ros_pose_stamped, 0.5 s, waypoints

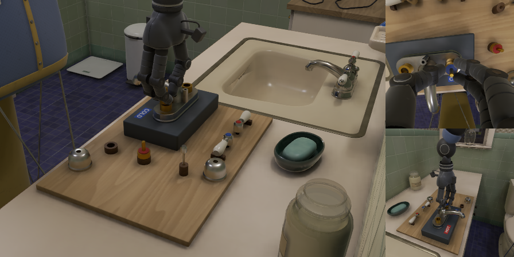R 578 38 115, -1 0 -100, -9 -100 0, 13, tips 0 -19 177, 15 16 178, -15 17 178. Camera 1051 -683 543, -42 74 -52, 86 51 3
pose: {position: {x: 0.5776, y: 0.0385, z: 0.1152}, orientation: {x: -0.999, y: 0.046, z: 0.004, w: 0.002}}
gripper: {position: 0.0127}
thumb: {thumb_x: 0.0000, thumb_y: -0.0186, thumb_z: 0.1768}
index: {index_x: 0.0152, index_y: 0.0160, index_z: 0.1779}
middle: {middle_x: -0.0152, middle_y: 0.0171, middle_z: 0.1777}

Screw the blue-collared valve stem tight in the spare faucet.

pose: {position: {x: 0.5798, y: 0.0364, z: 0.1099}, orientation: {x: -0.860, y: 0.511, z: 0.004, w: 0.002}}
gripper: {position: 0.0117}
thumb: {thumb_x: 0.0000, thumb_y: -0.0174, thumb_z: 0.1768}
index: {index_x: 0.0152, index_y: 0.0164, index_z: 0.1784}
middle: {middle_x: -0.0152, middle_y: 0.0168, middle_z: 0.1784}
